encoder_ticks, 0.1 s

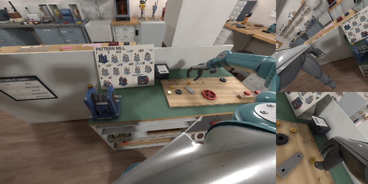R joints 69 90 -86 61 132 -43 -54, 403 -675 934, 0 1 -100, 100 9 0, 36, tips 15 22 124, 24 73 125, 6 72 125. L joints 120 48 -57 110 89 -115 59, 413 230 1322, 0 0 -100, -100 0 0, 96, tips 15 12 123, 21 -106 124, 4 -106 125. Torso joints 329. Base. Head -30 48. Camera 129 -40 1383, 58 -33 -74, -50 -87 0
2837,3070,1075,2745,3555,1553,1437,36,15,22,124,24,73,125,6,72,125,3413,2591,1400,3295,3062,743,2720,96,15,12,123,21,-106,124,4,-106,125,329,0,0,2048,1707,2593

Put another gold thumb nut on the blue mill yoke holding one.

2824,3062,1067,2736,3576,1568,1417,36,15,21,124,24,73,125,6,72,125,3413,2591,1400,3294,3061,742,2720,96,15,12,123,21,-106,124,4,-106,125,329,0,0,2048,1707,2593
